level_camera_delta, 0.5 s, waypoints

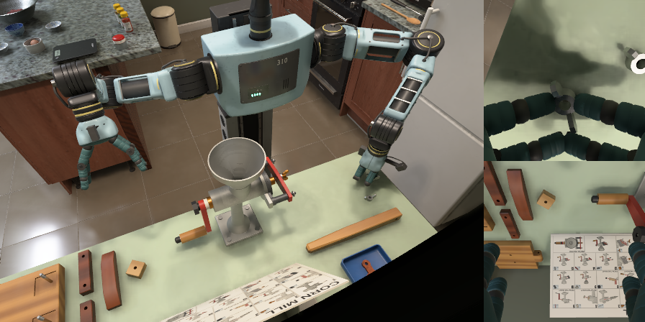R -329 540 444, 18 87 -46, 93 0 37, 112, tips 19 -66 131, 19 66 131, -19 66 131, -19 -66 131. L 371 817 614, 0 100 0, -63 -1 -78, 10, tips 19 13 108, 19 -13 108, -19 -5 107, -19 6 107. Base. Camera 832, -4 76 65, 100 5 0

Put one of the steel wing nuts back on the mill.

R500500500500500500500t500500500i500500500m500500500r500500500 L411412498481490558490t500495497i500509495m500506495r500493495 B500500500
